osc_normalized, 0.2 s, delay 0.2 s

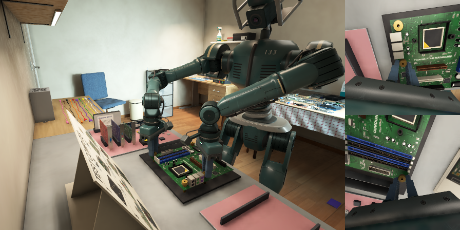R 511 -212 57, 0 0 -100, 97 23 0, 19. L 487 23 57, 0 1 -100, -59 -81 0, 19. Base. Camera 1000 319 443, -71 -63 -31, -66 75 1

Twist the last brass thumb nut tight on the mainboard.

[-0.012, 0.006, 0.000, -0.002, 0.003, -0.709, 0.77, -0.011, -0.006, 0.000, 0.006, -0.010, 0.616, 0.39, 0.000, 0.000, 0.000]
